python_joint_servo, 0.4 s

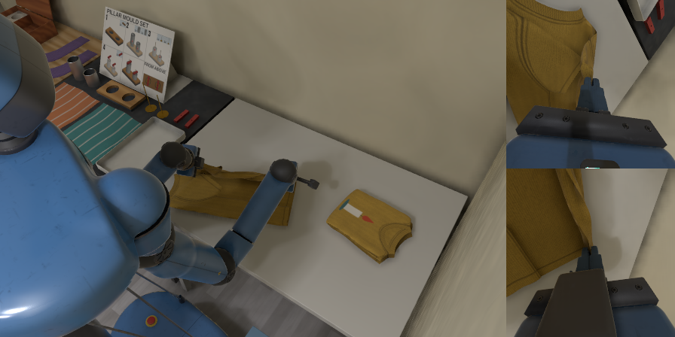R joints -2 17 96 14 -81 -113, 642 -146 47, 51 25 -82, 74 36 57, 5. L joints -30 2 127 -29 -106 -48, 472 112 104, 51 25 -82, 74 36 57, 2. Torso joints 612. Base. Camera -83 -667 1129, 48 45 -75, 63 -77 -6
right.servo_j([-0.031, 0.298, 1.676, 0.239, -1.419, -1.964])
right.gripper.move(0.005)
left.servo_j([-0.521, 0.038, 2.218, -0.513, -1.846, -0.843])
left.gripper.move(0.002)
torso.move(0.612)
base.move(0.000, 0.000, 0.000)

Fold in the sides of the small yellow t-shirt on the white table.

right.servo_j([-0.010, 0.228, 1.724, 0.282, -1.326, -1.998])
right.gripper.move(0.007)
left.servo_j([-0.640, -0.065, 2.219, -0.612, -1.752, -0.716])
left.gripper.move(0.000)
base.move(0.000, 0.000, 0.001)
